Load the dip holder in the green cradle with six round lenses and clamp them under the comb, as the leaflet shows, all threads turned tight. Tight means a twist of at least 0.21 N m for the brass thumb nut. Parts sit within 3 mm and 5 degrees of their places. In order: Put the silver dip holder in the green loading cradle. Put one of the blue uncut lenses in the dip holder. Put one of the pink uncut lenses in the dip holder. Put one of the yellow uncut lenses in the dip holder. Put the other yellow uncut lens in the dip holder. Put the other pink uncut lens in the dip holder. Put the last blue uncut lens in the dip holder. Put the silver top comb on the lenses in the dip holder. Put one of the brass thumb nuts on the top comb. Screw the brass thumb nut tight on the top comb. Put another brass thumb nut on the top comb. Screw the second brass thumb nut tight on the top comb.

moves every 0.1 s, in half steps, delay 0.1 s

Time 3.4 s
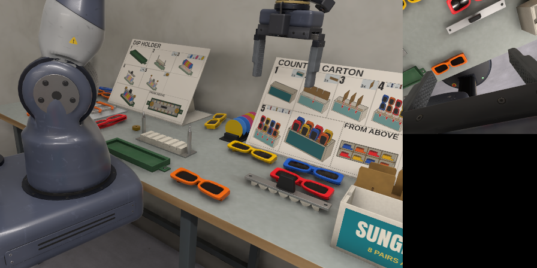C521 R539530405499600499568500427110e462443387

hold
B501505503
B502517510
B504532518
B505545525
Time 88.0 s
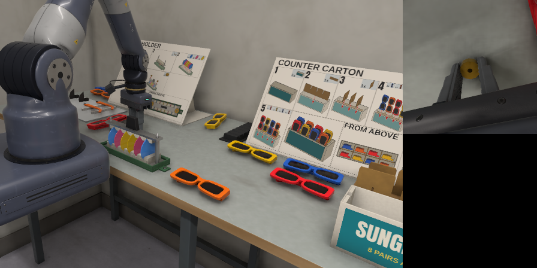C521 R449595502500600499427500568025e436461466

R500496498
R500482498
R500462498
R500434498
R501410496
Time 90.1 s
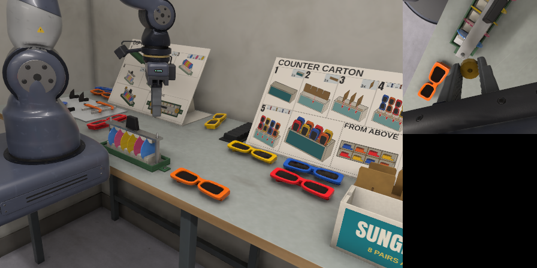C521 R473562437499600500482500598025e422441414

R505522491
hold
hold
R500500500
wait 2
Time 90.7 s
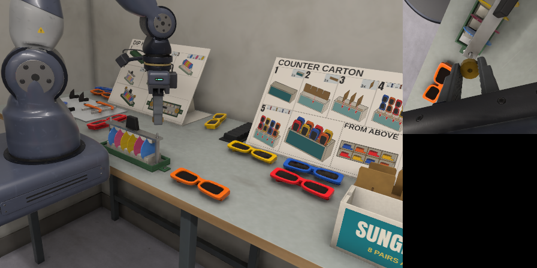C521 R474565436500600499482501598025e425441415

R500500500
R500502500
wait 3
R500512500
R498526502
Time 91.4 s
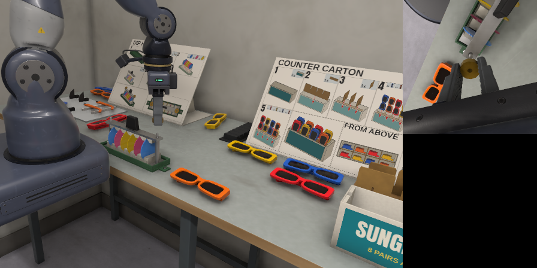C521 R474566436500600499482501598025e426441416

R498532502
R500530502502498500500
R500524500
R500520500500500500500
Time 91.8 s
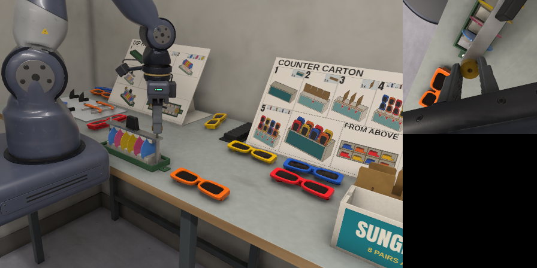C521 R473572436500600499482500598025e433443419

hold
hold
R500502500500550500500
R500502500500600500500
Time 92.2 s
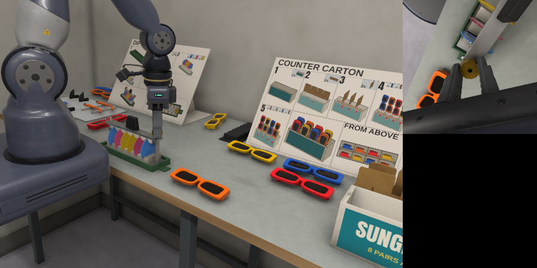C521 R473574436500600499486500599025e434443419

R502502500500620500500
R502502498500620500500
R502502498500620500500
R502502498500622500500
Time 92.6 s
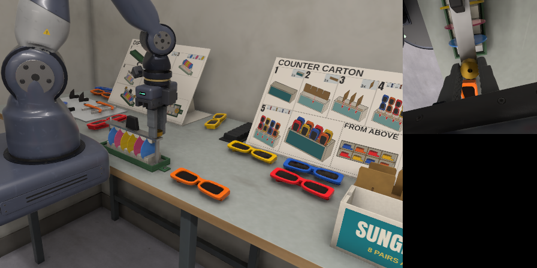C521 R473574436500600499566501575025e434443419

R502502498500622500500
R502502498500622500500
R500502498500620500500
R500502498500620500500
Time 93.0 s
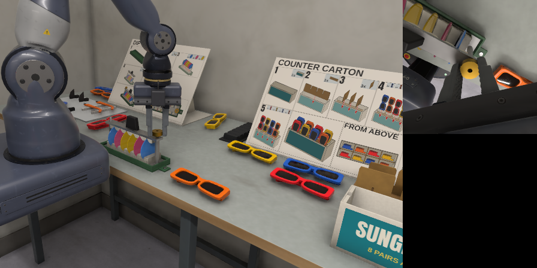C521 R473574437499600499600500495025e434443420

R500502498500622500500
R500502498500622500500
R500502498500622500500
R500500498500622500500
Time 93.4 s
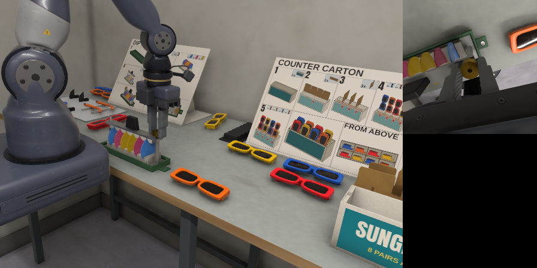C521 R474574436499600499558500418025e434443420

R500500498500620498500
R500500498500620498500
R500500498500618500500
R500500498500620500500
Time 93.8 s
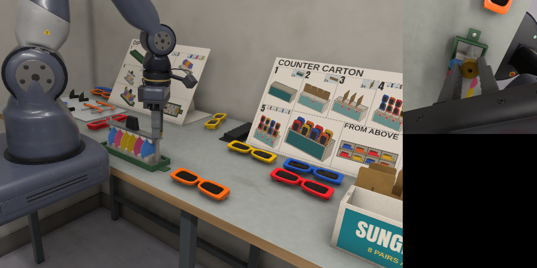C521 R474574436500600499472499404025e434443419

R500500498500620500500
R500500498500618500500
R500500498500620500500
R500500500500620500500
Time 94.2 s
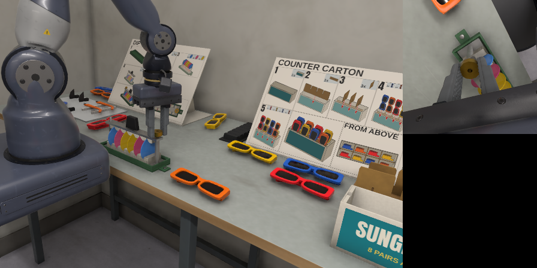C521 R474574436500600499408499461025e434443419

R500500500500622500500
R500500500500622500500
R500500500500618498500
R500500500500612498500
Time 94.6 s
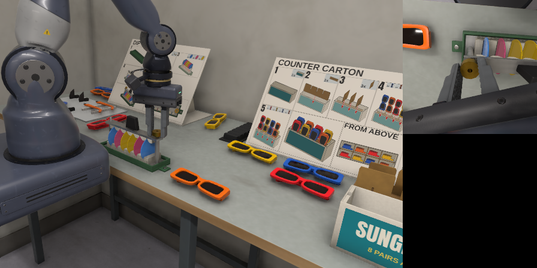C521 R473574436499600499413500548025e434443420

R500500500500570500500
R500500500500526500500
hold
hold
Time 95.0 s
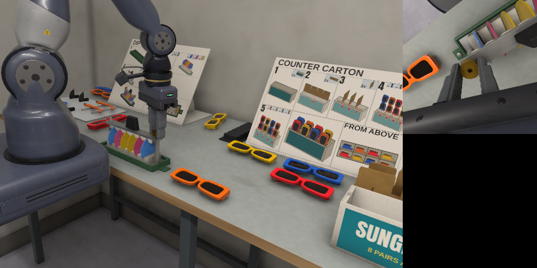C521 R473574436499600499440500580025e434443420

R500500500500500500510
R500500500500500500509
hold
hold
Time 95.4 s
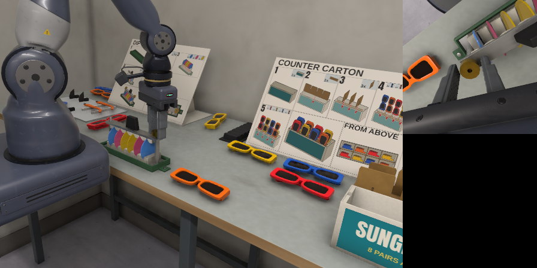C521 R473574436499600499440500580034e434443420

R500500498500492500500
R500500498500454500500
R500500498500412500500
R500500500500392500500
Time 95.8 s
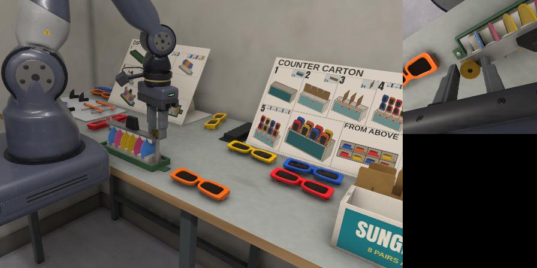C521 R473574436500600499424500564034e434443420

R500500500500386500500
R500500500500386500500
R500498500500386500500
R500498500500388500500
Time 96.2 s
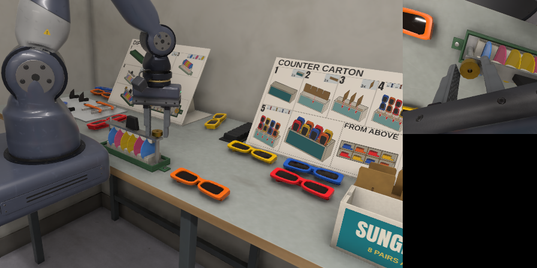C521 R473574436500600499401500486034e434443420

R500500500500386500500
R500500498500386500500
R500500498500388500500
R500500500500386500500
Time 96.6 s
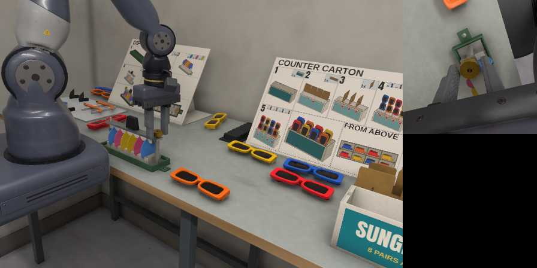C521 R473574436500600500445500416034e434443419

R500500500498388502500
R500500500498388500500
R500500500500388500500
R500500500500388500500
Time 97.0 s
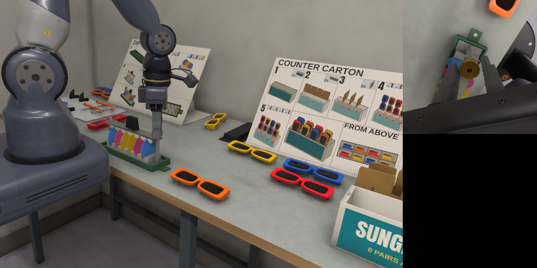C521 R473574436500600499527499404034e434443420

R502500498500388500500
R500498498500388500500
R500498500500388500500
R500500500500390500500
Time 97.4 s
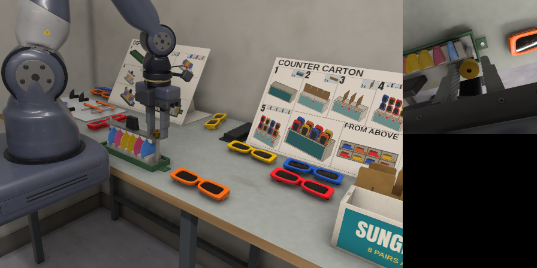C521 R474574436500600500590500456034e434443419

R500500500498388500500
R500500500498388500500
R500500500500388500500
R500500498500388500500
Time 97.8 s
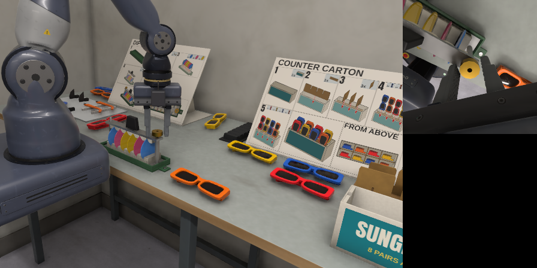C521 R474574436500600499592500538034e434443420

R500500498500388500500
R500500500500386500500
R500500500500396500500
R500498500500434500500
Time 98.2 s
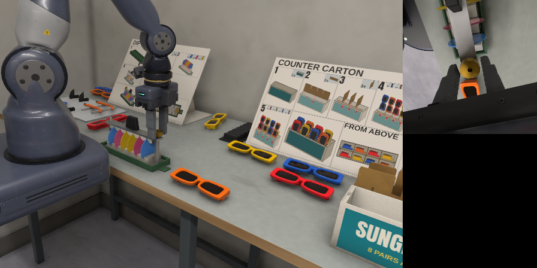C521 R474574436500600500534500594034e434443420

R500498500500476500500
R500500500500496500500
hold
R500500498500500500466
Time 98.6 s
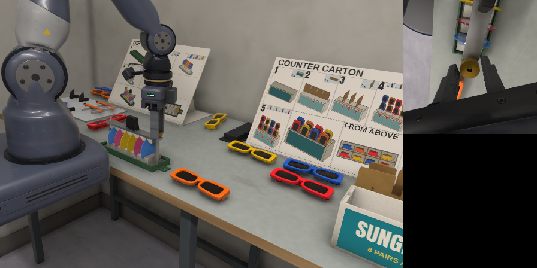C521 R474574436500600500514501599034e434443420

hold
hold
hold
R500500500500508500500
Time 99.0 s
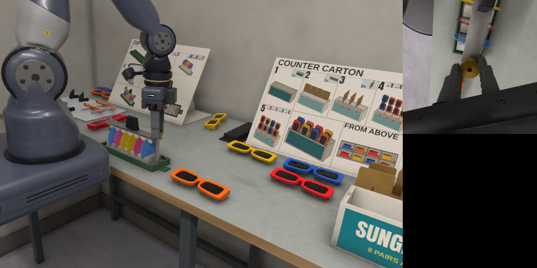C521 R474574436500600500514500599025e434443420

R500500500500548500500
R500500500500590500500
R500500500500608500500
R500500500500612500500
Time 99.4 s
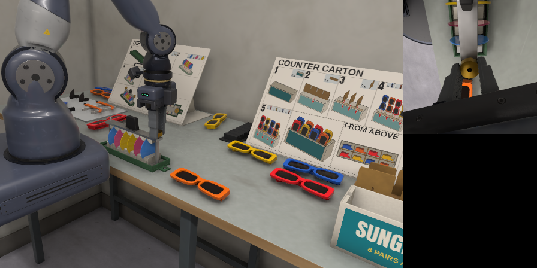C521 R474574436500600499556501583025e434443420

R500500500500614500500
R500500500500612500500
R500500500500612500500
R500500500500612500500
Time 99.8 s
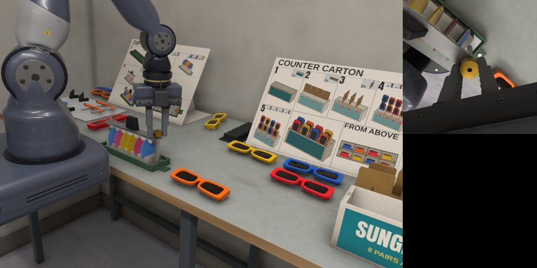C521 R473574436500600499599500513025e434443420

R502500500500614500500
R502500500500614500500
R502500500500612500500
R502500500500612498500
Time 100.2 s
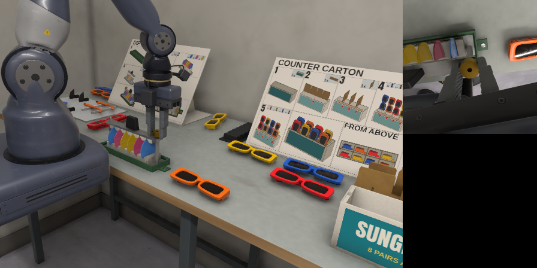C521 R473574436499600499575500434025e435443420

R502500500500612498500
R502500500500612500500
R502500500500612498500
R502500500500614498500
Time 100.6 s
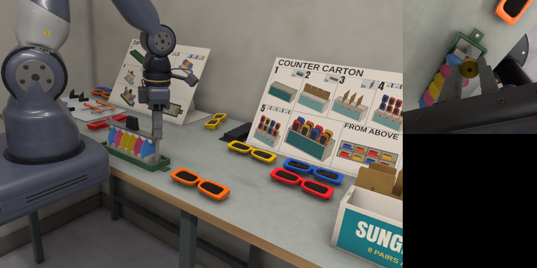C521 R473574436499600499501499400025e434443420

R502500498500614498500
R502500498500612498500
R502500498500614500500
R502500498500612500500
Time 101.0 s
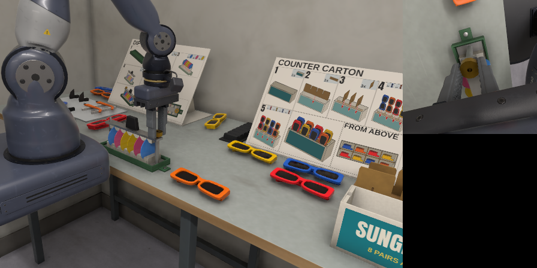C521 R473574436499600499426499433025e435443420

R502500498500612498500
R502500498500610498500
R502500498500612500500
R500500498500614500500
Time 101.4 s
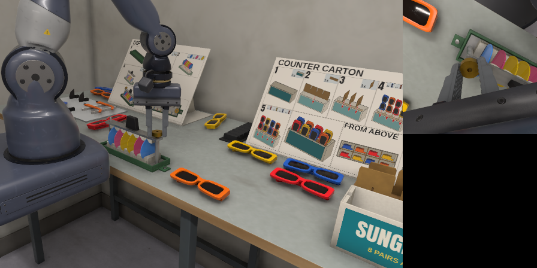C521 R473574437499600500401499510025e435443420

R500500498500614498500
R500500498500604500500
R500500498500568500500
hold
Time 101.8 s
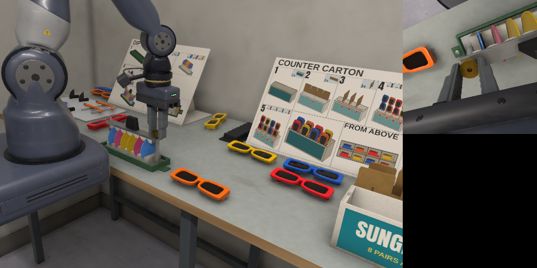C521 R474574436499600500437500578025e435443420

hold
hold
R500500498498500500510
R500500498498500500509
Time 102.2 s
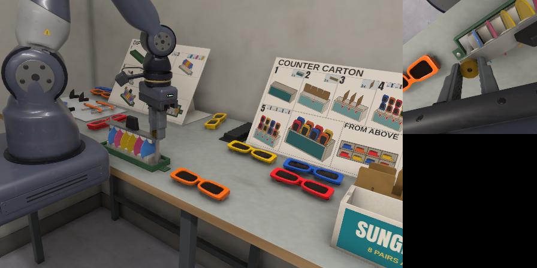C521 R474574436499600499441500580027e435443420

hold
hold
R500500500500474500500
R500500500500430500500
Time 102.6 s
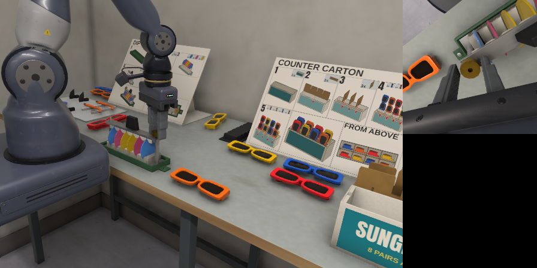C521 R474574436500600499435501576034e435443420

R500500500500400500500
R500500500500388500500
R500500500500388500500
R500500500500386500500
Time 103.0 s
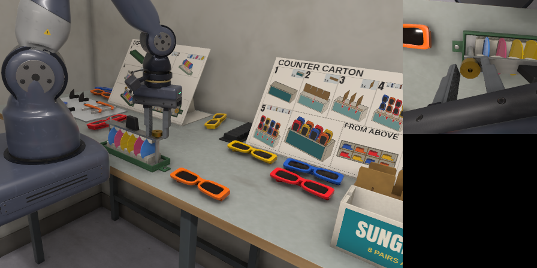C521 R474574436500600499400500506034e435443420

R500498498500388502500
R500498498500386502500
R500500500500388500500
R500500500500386500500
